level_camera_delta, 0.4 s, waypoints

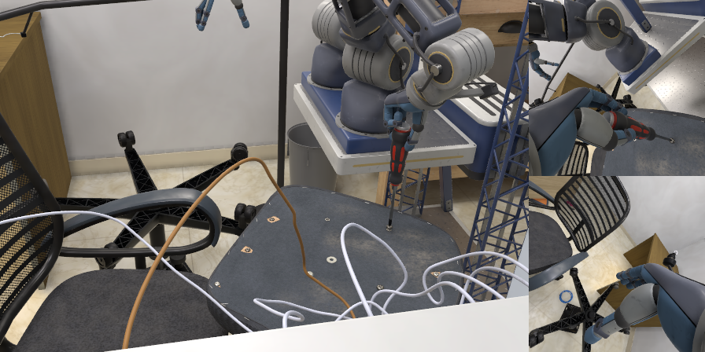R -89 337 1220, 0 100 0, -98 0 -18, 81, tips 13 -10 103, 18 89 104, 3 90 105, -11 90 102. L 244 435 856, -2 100 4, 36 5 -93, 21, tips 13 -21 104, 21 -52 105, 7 -55 105, -8 -36 47. Camera 1289, 0 51 86, 100 -1 0

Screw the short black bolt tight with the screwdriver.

R500500500500500500500 L501501499500547500485t500478493i499502499m498517492r500500500
